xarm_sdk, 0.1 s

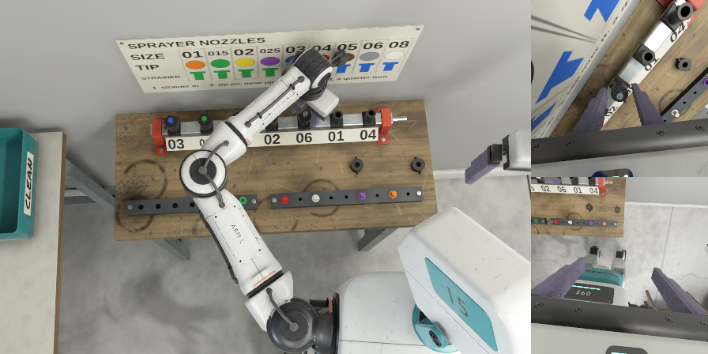R 300 -100 494, 0 0 -100, 0 -100 0, 128. L 535 227 107, 0 0 -100, -62 -78 0, 48. Base. Camera 46 279 1399, 25 2 -97, 6 -100 -1
right.set_servo_cartesian([299.9, -99.9, 494.3, -179.9, 0.0, 0.0])
right.set_gripper_position(850)
left.set_servo_cartesian([534.5, 226.7, 106.7, 179.9, 0.1, -38.3])
left.set_gripper_position(318)
base.move(0.0, 0.0, 0.0)

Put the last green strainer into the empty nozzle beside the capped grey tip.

right.set_servo_cartesian([300.0, -99.9, 494.1, -179.9, 0.0, 0.0])
